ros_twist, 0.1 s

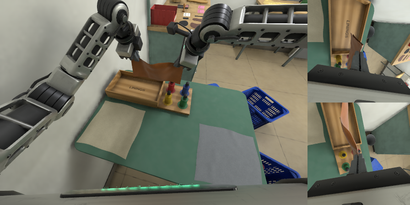R 516 -113 253, 50 20 -84, 86 -28 44, 2. L 568 56 250, 41 -16 -90, 85 -29 44, 2. Base. Head -2 54. Camera 113 -2 541, 59 -2 -81, -3 -100 0

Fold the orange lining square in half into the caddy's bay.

right_twist: {linear: {x: 0.000, y: 0.000, z: 0.000}, angular: {x: 0.00, y: 0.00, z: 0.00}}
right_gripper: {position: 0.000}
left_twist: {linear: {x: 0.000, y: 0.000, z: 0.000}, angular: {x: 0.00, y: 0.00, z: 0.00}}
left_gripper: {position: 0.001}
cmd_vel: {linear: {x: 0.000, y: 0.000}, angular: {z: 0.00}}
head: {pan: 0.00, tilt: 0.00}
